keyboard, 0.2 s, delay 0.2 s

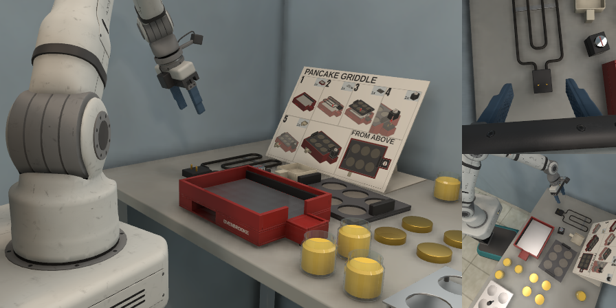R -97 226 1299, 35 90 28, 63 0 -78, 70. Base. Camera 414, 1 26 97, 100 -2 0

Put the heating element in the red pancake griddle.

> f17
